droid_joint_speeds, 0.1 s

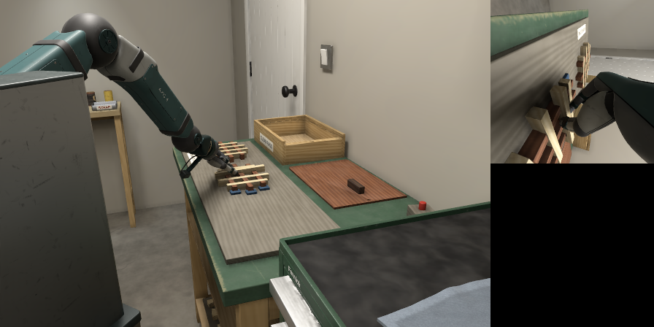R joints 89 56 84 -19 -58, 56 -740 44, -50 -53 -68, 70 -72 4, 1, tips 15 33 124, 16 57 125, 6 40 64. Torso joints 662. Base. Camera -560 205 465, 49 -81 -34, -86 -50 -4

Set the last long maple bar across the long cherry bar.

[0.00, 0.05, -0.01, -0.05, 0.00, 1.00, 0.000, 0.000, 0.000, 0.000, 0.000, 0.000, 0.000, 0.000, 0.000, 0.000, 0.000, 0.000, 0.00]
